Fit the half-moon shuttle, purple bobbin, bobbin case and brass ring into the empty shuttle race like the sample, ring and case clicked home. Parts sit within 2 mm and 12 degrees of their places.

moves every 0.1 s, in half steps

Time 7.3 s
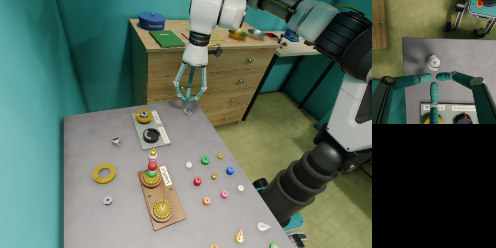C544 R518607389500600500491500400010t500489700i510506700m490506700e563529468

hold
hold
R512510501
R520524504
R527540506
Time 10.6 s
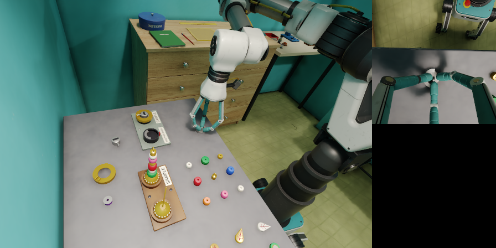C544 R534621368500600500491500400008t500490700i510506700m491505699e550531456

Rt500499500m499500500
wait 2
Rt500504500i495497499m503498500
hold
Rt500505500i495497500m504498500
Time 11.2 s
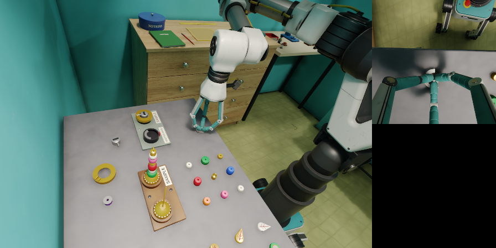C544 R534621368500600500491500400003t500493700i507504699m493504700e550532456

Rt500501499i498499499m502499499
Rt500505498i493496497m507496497
Rt500509496i488493494m512493494
hold
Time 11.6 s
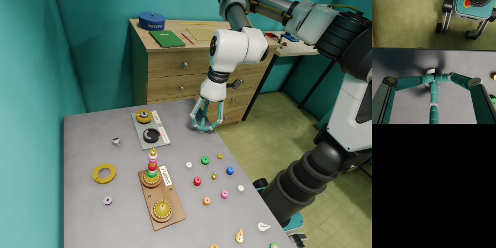C544 R533621368500600500491500400000t500494699i505504699m494503699e550532456

hold
R502476498
R500454498500504500500
R487432493500524500500
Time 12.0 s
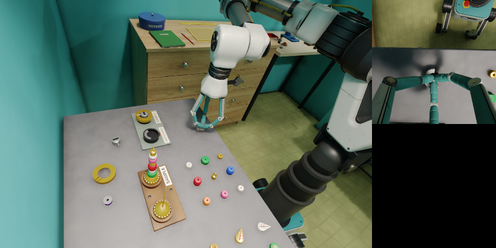C544 R533617368500600500490500401000t500494699i505504699m494503699e550530457

R472428486500548500500
R453440480500570500500e489468483
R440458475500584500500
R431474471500592500500
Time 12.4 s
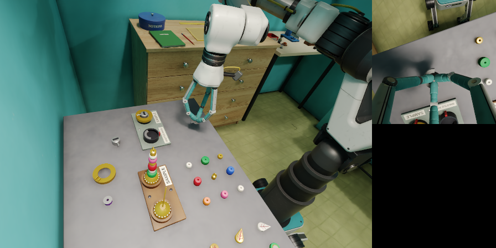C544 R525608365500600500451500413000t500494699i505504699m494503699e548525454

R427484470500594500500
R427490470500596500500
R427494470500596500500e472492457
R427498470502594500500e472492457
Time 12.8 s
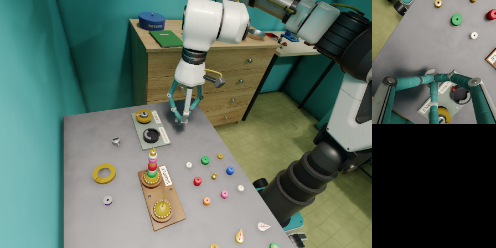C544 R512606360501600500412501453000t500494699i505504699m494503699e543524447

R427500470502594502500e474490458
R427502470500594502500
R426504472500594502500
R428512472500584502500
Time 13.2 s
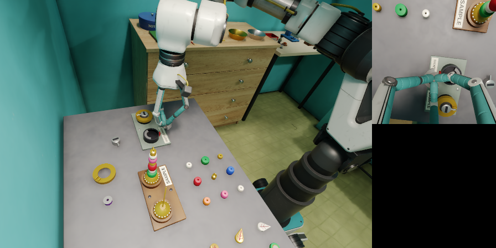C544 R499607355501600500400501506000t500494699i505504699m494503699e538523438

R434522474500572502500
R453528480500548502500
R474528488
R491520496
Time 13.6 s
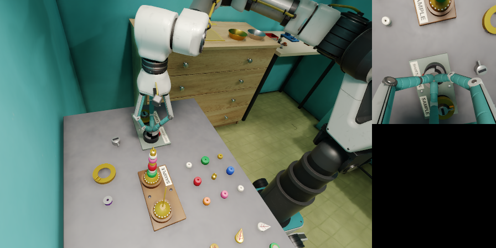C544 R491612352501600500405501532000t500494699i505504699m494503699e535525432

hold
hold
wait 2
R502500498500502500500
R503502497
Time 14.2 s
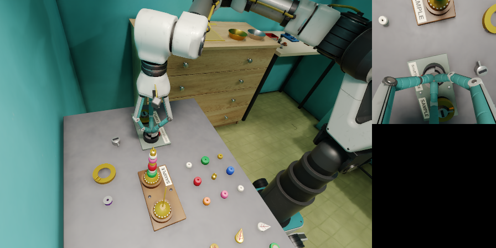C544 R491613352500600500406500533000t500494699i505504699m494503699e535526432

R503506497
R505508497
R504510499e500500500
R504510499
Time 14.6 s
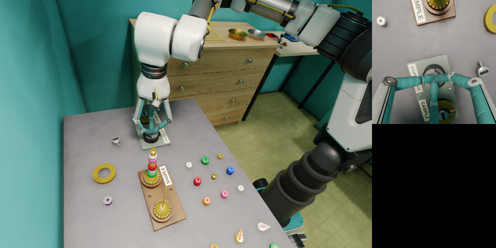C544 R491615352500600500406500533000t500494699i505504699m494503699e535527432

R502510498
R502508498
R502506498
hold
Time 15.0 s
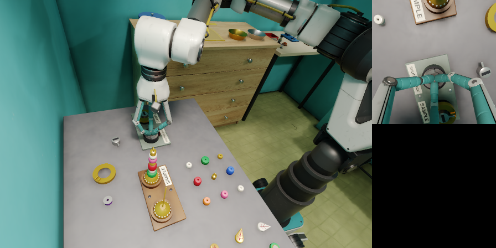C544 R491616352500600500406500533000t500495698i505504699m494504699e534526431

R502496498
hold
hold
R505498497
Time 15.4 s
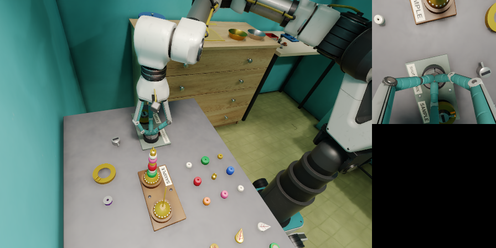C544 R491616352500600500406500533000t500495698i505504699m494504699e534526431

hold
hold
Rt500506498i489492494m511492495
R505502497502502500500
R505504497
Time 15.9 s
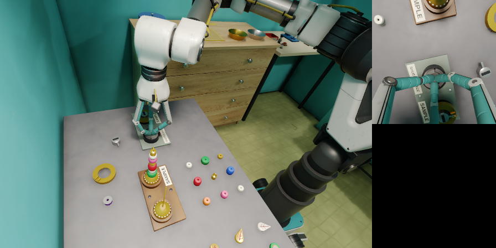C544 R491616352500600500406500534000t500495698i505504699m494504699e534526431

hold
hold
R505498497
R505494497
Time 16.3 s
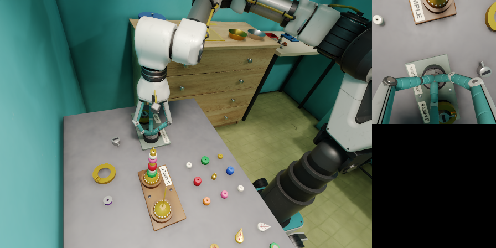C544 R491616352500600500406500534000t500495698i505504698m494504699e534526431

hold
hold
hold
hold
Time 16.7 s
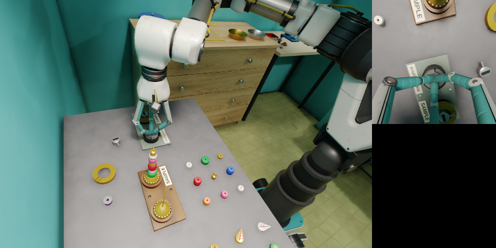C544 R491616352500600500406500534000t500495698i505504698m494504699e534526431

R505500497500502500500
R505504497500508500500
R505506497
R505506497500506500500
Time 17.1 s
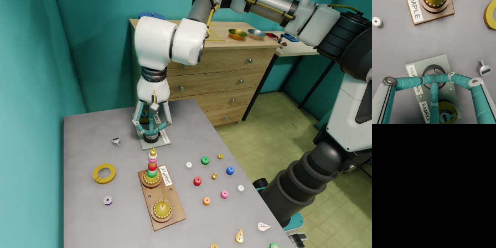C544 R491616352500600501407500537000t500495698i505504698m494505699e534526431

hold
R502498498500500500500
R503496497500500500500
hold
R505498497t500505499i488493495m513491494
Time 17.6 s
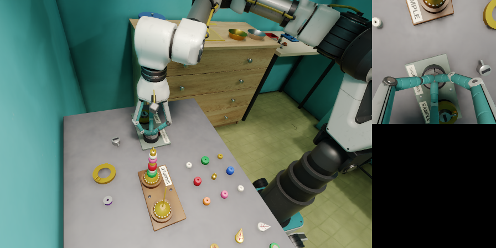C544 R491616352500600501407500538000t500495698i505504698m494504699e534527431

hold
Rm512492495
R505500497
R507504495498502500500
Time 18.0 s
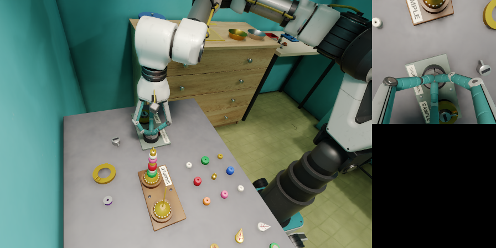C544 R491616352500600501407500538000t500495699i505504698m494505699e534526431

R507506495
hold
hold
R505504497
hold
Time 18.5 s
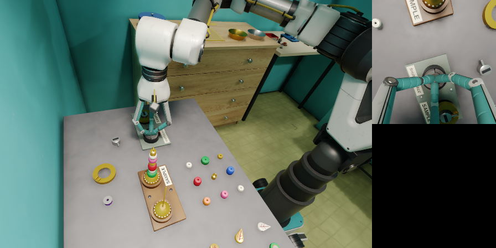C544 R491616352500600500408500538000t500496698i505505699m494505699e534527431

R502504498
R500502500m513491493
hold
Ri489494496m513492495
Rt500504499i492496498m509495497
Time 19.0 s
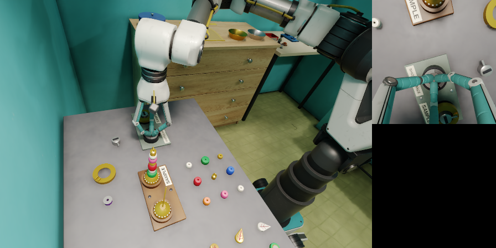C544 R491617352500600500408500538000t500494699i505504698m494503698e534527431

hold
Ri492496497m509495496
hold
Rt500502499i496498498m504497498
R502496498t500501500i500500501m500500501
R502494498t500499500i501501500m499501500
R502490500t500498500i501501500m499501500
R502480500i501501499m499501499
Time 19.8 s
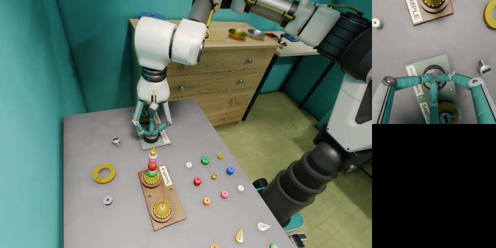C544 R491616352500600500408500538005t500491700i507505700m492505699e534527431

R502464498t500499500
R501438494500496500500t500499500i501500500
R500408490502490500500
R493386474502478500500m500500501e499450477
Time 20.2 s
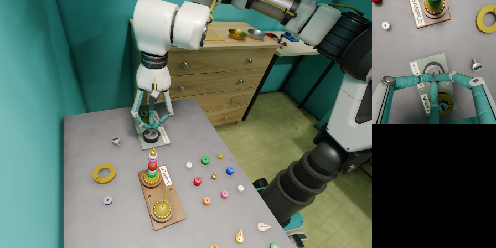C544 R490606351500600500406500535007t500490700i508505699m492505699e535524432

R484378450502468500500i501500500e490448451
R470396420500460500500e480456422
R460428389500456500500e470474389
R452462371500454500500e466492364
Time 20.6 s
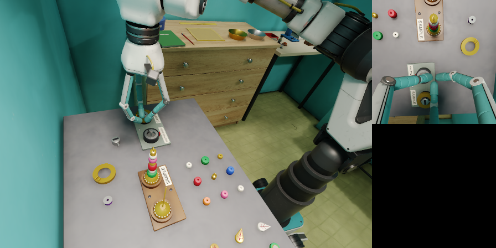C544 R485590338500600500401500513007t500490700i509505699m492505700e532516420

R448480360500454500500e470506353
R448496358500454500500e477514340
R448506358500454502500m499500500
R452526369500456502500
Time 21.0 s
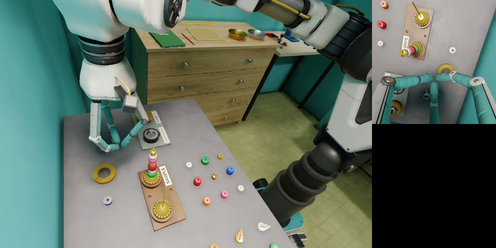C544 R475589314501600500401501486007t500490700i509505699m491505700e528517393

R460552389499460504500
R472574420500468502500
R481580453500478502500
R492570478500488502500
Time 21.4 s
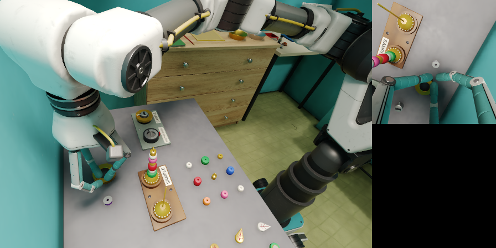C544 R471600301501600500405501469008t500490700i509505699m491505700e528525373

R498552491
R503532497
Re501506496
hold
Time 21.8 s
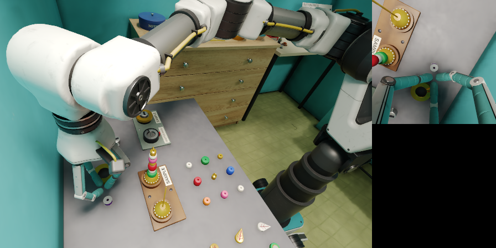C544 R470607300500600500406500467008t500490700i509505699m491505700e528530372

hold
hold
hold
hold
R505512497t500497500i502501500m498501500
